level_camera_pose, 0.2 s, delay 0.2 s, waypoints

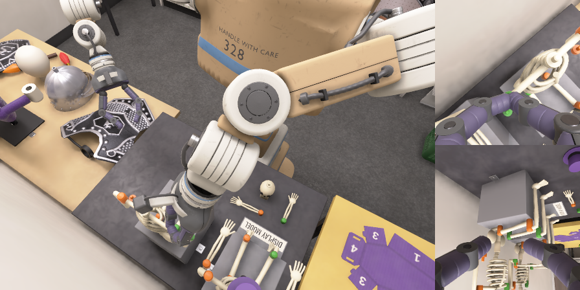R -252 581 423, 34 64 -69, 90 0 44, 31, tips 0 -24 146, 0 23 146. L -85 483 111, -39 91 -14, -34 0 94, 0, tips 0 7 145, 0 -2 143. Base. Camera 832, 0 86 51, 100 0 0
R437645356534564431590500544031t500500500i500500500 L479621278461591486466500594000t500500500i500500500 B500500500

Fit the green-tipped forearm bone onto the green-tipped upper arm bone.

R437645356534564431589501545031i500501500 L492620285469594490455494589041t500522501i500474503 B501500500
